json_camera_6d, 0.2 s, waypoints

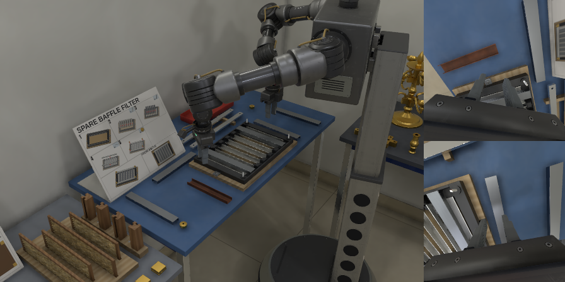R 264 -123 2057, 1 84 54, 65 -41 63, 34. L -34 62 1743, 1 84 54, -33 -51 80, 38. Base. Camera 1949, -1 -84 -54
{"right": {"position": [0.264, -0.123, 2.057], "rotation": [-0.757, -0.346, 0.555, 0.653, -0.414, 0.634], "gripper": 0.034}, "left": {"position": [-0.034, 0.062, 1.743], "rotation": [-0.945, 0.186, -0.268, -0.326, -0.511, 0.795], "gripper": 0.038}, "base": [0.000, 0.000, 0.000]}

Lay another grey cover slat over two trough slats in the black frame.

{"right": {"position": [0.270, -0.102, 2.082], "rotation": [-0.757, -0.347, 0.554, 0.654, -0.415, 0.633], "gripper": 0.038}, "left": {"position": [-0.034, 0.063, 1.743], "rotation": [-0.945, 0.187, -0.268, -0.326, -0.511, 0.795], "gripper": 0.038}, "base": [0.000, 0.000, 0.000]}
